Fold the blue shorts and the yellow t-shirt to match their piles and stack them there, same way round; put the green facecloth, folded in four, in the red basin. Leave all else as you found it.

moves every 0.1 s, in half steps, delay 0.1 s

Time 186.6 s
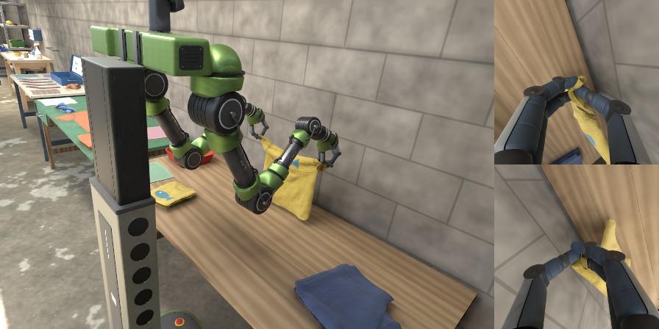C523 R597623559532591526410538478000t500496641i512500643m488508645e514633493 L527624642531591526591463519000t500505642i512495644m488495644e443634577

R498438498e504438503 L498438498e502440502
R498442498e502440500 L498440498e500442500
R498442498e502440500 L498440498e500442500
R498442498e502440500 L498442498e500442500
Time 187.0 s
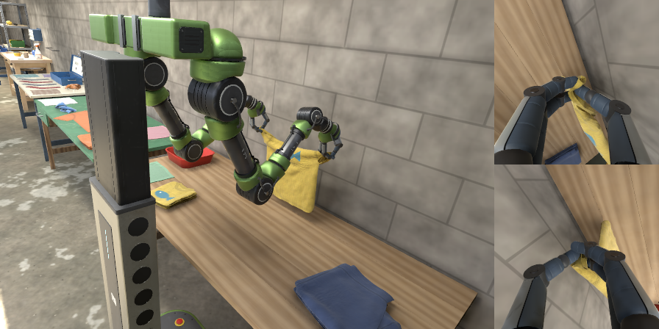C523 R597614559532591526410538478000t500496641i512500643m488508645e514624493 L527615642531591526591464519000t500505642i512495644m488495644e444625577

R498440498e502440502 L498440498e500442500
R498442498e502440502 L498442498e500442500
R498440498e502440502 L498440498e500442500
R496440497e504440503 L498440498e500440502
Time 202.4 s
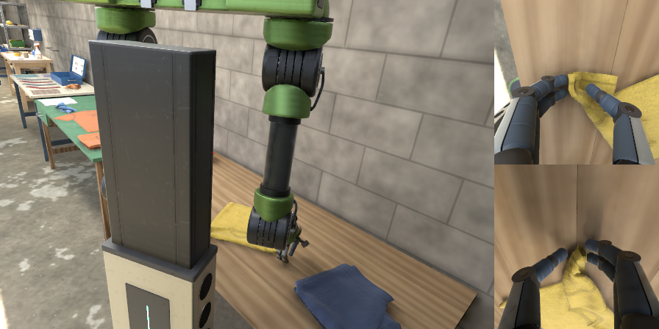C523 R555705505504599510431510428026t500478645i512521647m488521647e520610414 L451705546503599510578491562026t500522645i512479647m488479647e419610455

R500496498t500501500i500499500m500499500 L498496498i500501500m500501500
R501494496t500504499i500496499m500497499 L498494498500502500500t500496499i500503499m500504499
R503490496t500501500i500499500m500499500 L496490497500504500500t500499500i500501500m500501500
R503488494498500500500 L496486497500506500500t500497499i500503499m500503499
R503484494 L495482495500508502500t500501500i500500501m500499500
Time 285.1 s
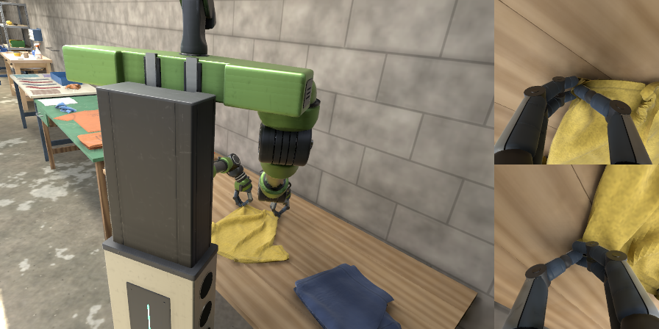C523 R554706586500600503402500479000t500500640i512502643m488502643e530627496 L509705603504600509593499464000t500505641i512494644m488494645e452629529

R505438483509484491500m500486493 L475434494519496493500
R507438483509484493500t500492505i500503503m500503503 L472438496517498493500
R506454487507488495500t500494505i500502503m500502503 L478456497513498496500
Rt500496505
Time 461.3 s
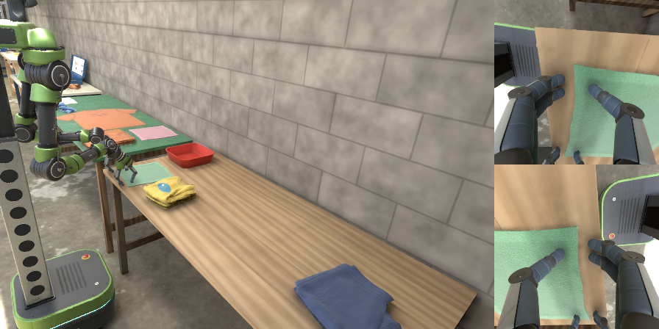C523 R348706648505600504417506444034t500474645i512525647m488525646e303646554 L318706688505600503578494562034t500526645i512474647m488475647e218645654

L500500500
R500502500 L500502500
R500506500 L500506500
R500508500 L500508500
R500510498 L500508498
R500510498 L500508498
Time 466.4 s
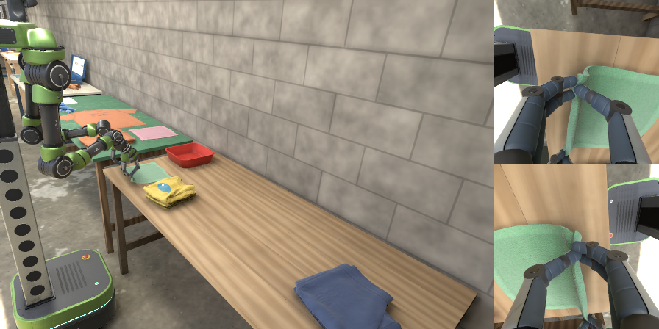C523 R353696652502600499416501445000t500498640i512502642m488510645e305648563 L324696693499600502578500563000t500505641i512492644m488492644e227647656

R536456528491504509500 L538456526494496511500
R545458533490504511500 L546458531494496513500
R551460536490504511500 L551460536494498513500
R555464539490504511500 L557464539492498513500
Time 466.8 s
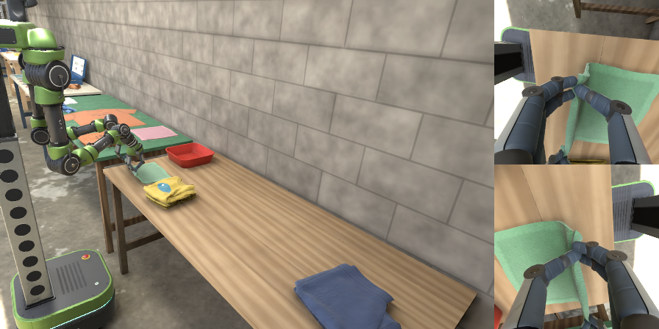C523 R359690657497600494416494447000t500498640i512502643m488510645e309648572 L330690697493600498576506564000t500505641i512493644m488492644e238648659

R556470541490502511500 L559470539492498513500
R556478541490502511500 L559478539492496513500
R556484541490502511500m500479490 L557484539494496513500
R557492539490502511500 L555494539494496513500
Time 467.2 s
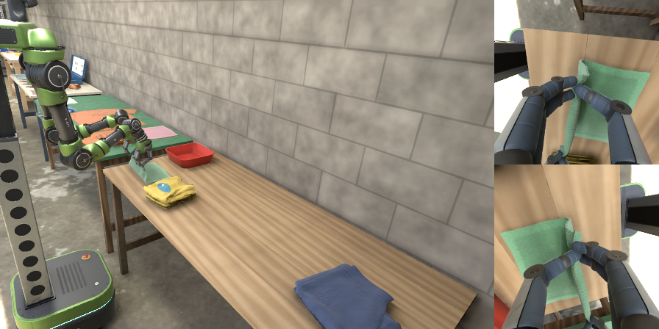C523 R368686663491599489416486448000t500498640i512502643m488510645e316647585 L339686703486599494575515565000t500505641i512493644m488492644e253648664

R555500539488504510500 L555502539494498513500
R557510539488502510500t500516491 L555510539492498513500
R554518541488502510500 L556516541492498513500
R555524539490502511500i500488494 L555524539492498513500
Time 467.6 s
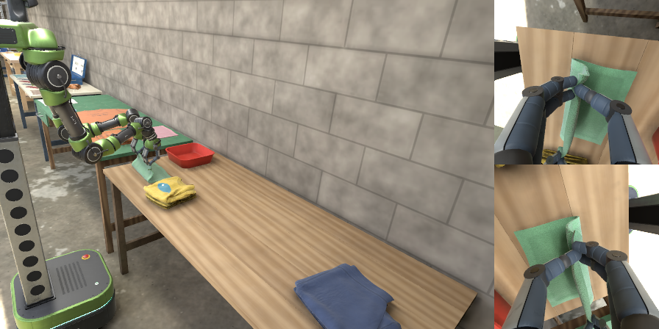C523 R376686669485597483416478451000t500499640i512502643m488510646e324644597 L347686709479597490572523565000t500505641i512493644m488492644e266645670

R555528539490502511500 L553528539494498513500
R551530536490502511500 L549532536494498513500
R547534534490502511500i500487493m500479489 L547534534494500511500t500482490
R542536529491502509500 L542536531494500511500
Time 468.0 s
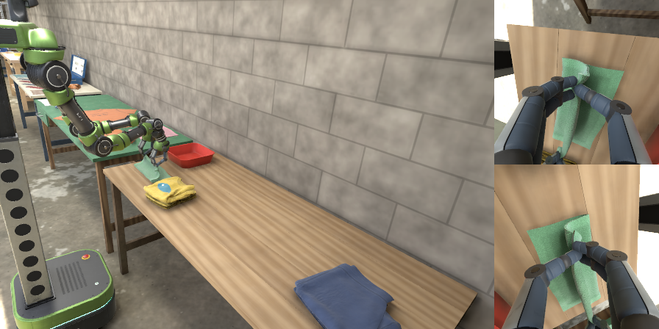C523 R385690675478595477417470453000t500499640i512502643m488510646e332638607 L355691715471595486570531565000t500505641i512493644m488492644e278640676

R538540526493500509500 L536538526495500509500
R531540521493500507500 L531540521496500510500i500516492
R526540518495500505500 L526540518497500508500
R520538513495500503500 L520538513497500506500m500518491
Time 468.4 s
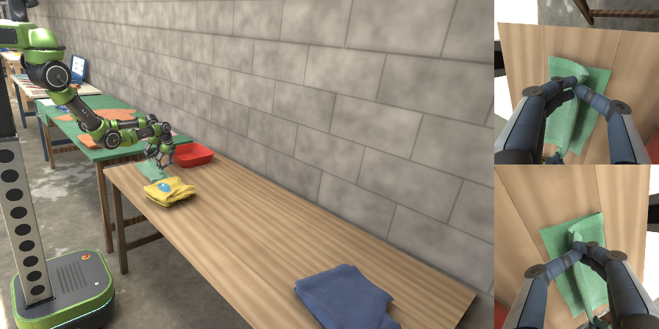C523 R390697679474592472419463455000t500499640i512502643m488510646e340632616 L361697719466592483568537564000t500505641i512492644m488491645e288635681

R515534510495500503500 L515534510499500506500
R511526508 L511528508499500504500
R507520505498500502500 L505520505
L504512503
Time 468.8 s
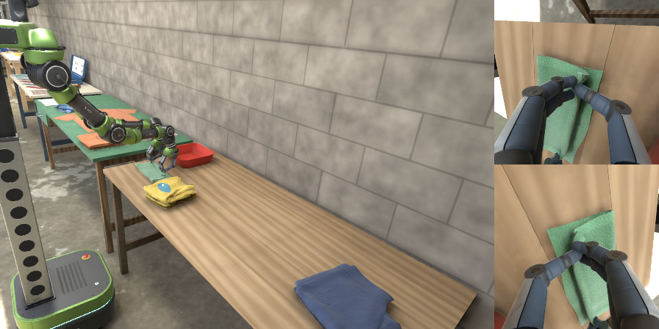C523 R393702681472591470419460456000t500499640i512502643m488510646e344626621 L364702721463591482566540563000t500505641i512492644m488491645e294630684

hold
hold
hold
hold
hold
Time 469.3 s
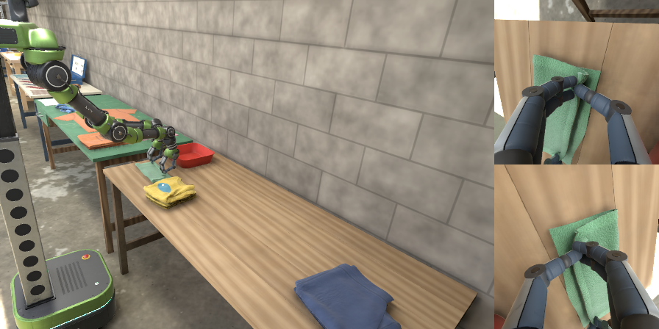C523 R393703682471591470419460456000t500499640i512502643m488510646e345625622 L364704722463591482566540563000t500505641i512492644m488491645e296629685

hold
hold
R496498497
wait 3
R502500502 L500500500
R508502503502500498500 L502502502500500498500
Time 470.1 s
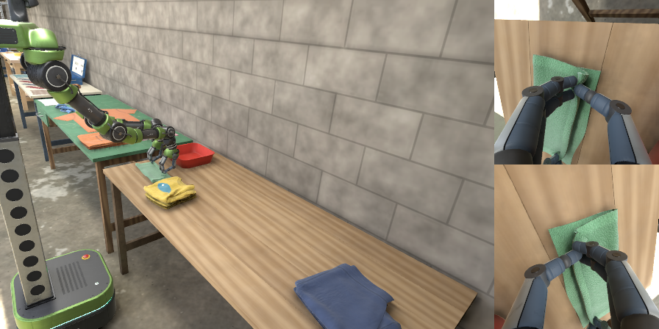C523 R393703682471591470419460456000t500499640i512502643m488510646e345625622 L364704722463591482566540563000t500505641i512492644m488491645e296629685

R513504506 L505504505
R515506506505500497500 L507504507503500496500
R515506506505500497500 L507504507503500494500
R513504506505500497500 L505504507
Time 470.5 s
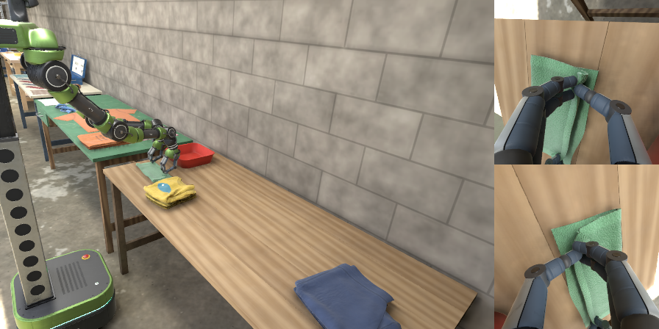C523 R395704683472592471419462456000t500499640i512502643m488510646e347623623 L365704723464592482567539563000t500505641i512492644m488491645e296628685

R510502504 L503504505
hold
R502500498500500498500 L500500500
hold
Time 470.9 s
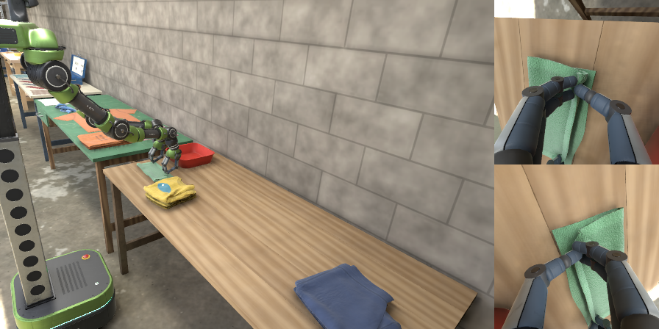C523 R397705684473592472419463455000t500499640i512502643m488510646e348622624 L366705724465592483567537564000t500505641i512492644m488491645e297628686

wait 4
L496498499
hold
hold
hold
Lm500517492
Rt500509496i500493497m500485493 L498498498502500498500t500488494i500511495m500512495
Rt500495502i500504501m500496498 Lt500501501i500501500m500502499
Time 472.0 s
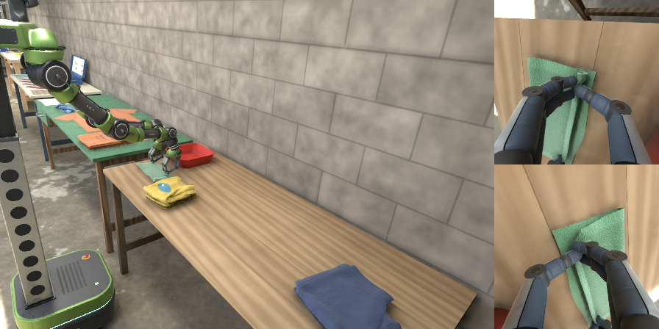C523 R397705684474592472419463455000t500499640i512502643m488510646e348622624 L366705724465592483567537564000t500505641i512492644m488491645e296628686

R496498497t500486505i500511503m500504500 Lt500512504i500492502m500493502
R496498497502500498500t500483505i500514503m500509501 L498496498502500498500t500514504i500490502m500491502
R496498497503500496500i500510503m500509502 L500496498503500496500t500514504i500491502m500491502
Rt500490502i500509502m500508501 Lt500508502i500493501m500493501
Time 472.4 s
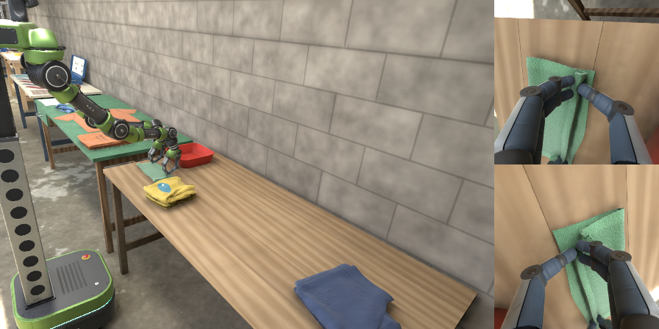C523 R397705684474593473418464455005t500488644i512510645m488512646e347622624 L366705724466593484568536564009t500513644i512487646m488487646e296629685

R498496498503500494500t500495500 L500496500503500494500i500495500m500495500
R498496498505500495500t500496500i500505500m500504500 L498496500505500495500t500503500
R498496498505500495500m500503500 L498496500505500495500t500503500
R497498495505500495500 L500496500505500495500
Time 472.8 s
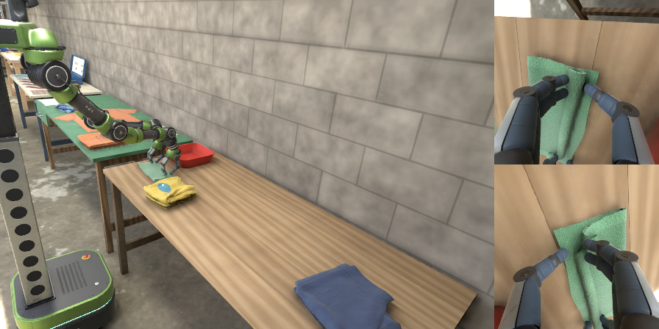C523 R397705684476594474418466454023t500479645i512519647m488519647e346624622 L366705724468594485569533565024t500521646i512480646m488480647e294630684

R499498496505500493500 L502498500505500493500
R502498498505498493500i500501500 L506498503505500491500
R506498501507498493500 L507498505505502491500
R512498504507500491500 L511498510505502491500t500499500
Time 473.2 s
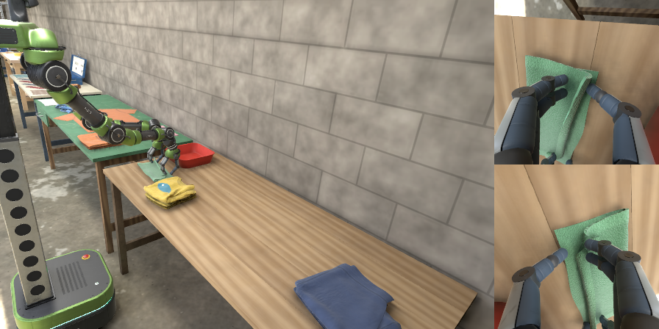C523 R397705684479595477417470453025t500478645i512520647m488521647e344627620 L367705724472595488570529566026t500523646i512479646m488479647e292631683

R516498504509500491500 L514498512506500489500
R517498505510500489500 L516498515506500489500
R519498505510500489500 L516498515508500487500
R517498505510500489500 L514496512508500489500
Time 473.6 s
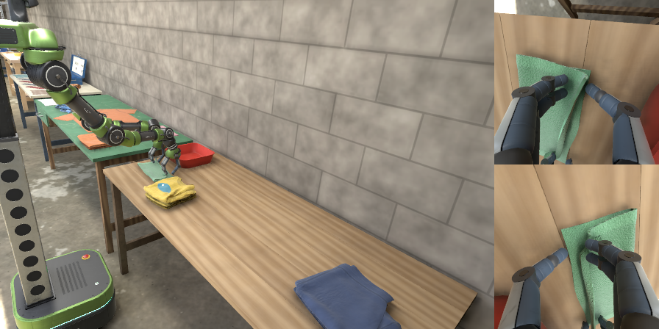C523 R399705685484597481416476452026t500478645i512521647m488521647e343628618 L369705726477597491571524566026t500522646i512479646m488479647e292632683

R516496504509500491500 L513496510506500489500
R512492502509500491500 L511492508506500489500
R510486502507500491500 L507486507506500489500
R508478501507500491500 L505478505506500489500
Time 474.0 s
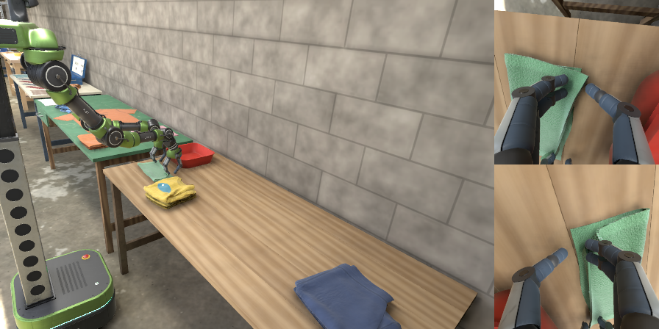C523 R402705686488598485415483451026t500478645i512521647m488521647e342630617 L371704728482598494573517567025t500522646i512479646m488479647e291633683

R506470501507500491500 L503468505506500489500
R504462501507500493500 L504462503505500491500
R504458501507500493500 L504458503504500490500
R502460498507500495500 L502462500503500492500
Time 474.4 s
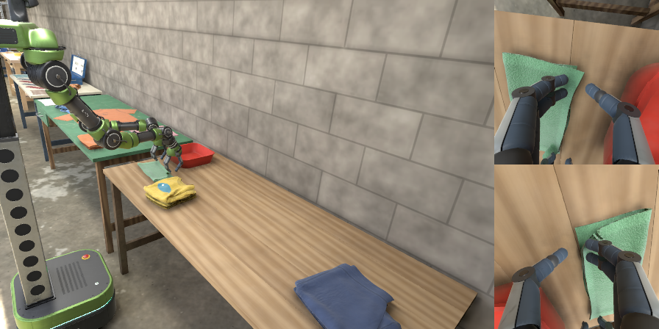C523 R404701686493599489414488450026t500478645i512521647m488521647e341632614 L372701729488599497573511567025t500522646i512479646m488479647e288635682

R502464498505500495500 L500466498503500494500
R500472498 L498472498503500496500
R498478498503500496500 L498476498
R498486500
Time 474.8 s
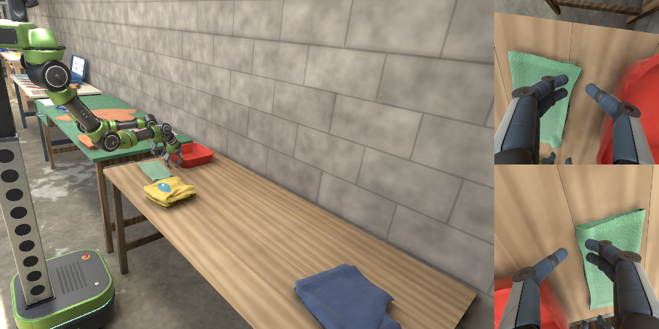C523 R404695686496600492414492450026t500478645i512521647m488521647e339633612 L373695729491600499574507567025t500522646i512479646m488479647e286636681

hold
hold
hold
R498496498
R498490498e504490503 L498490500e504490503
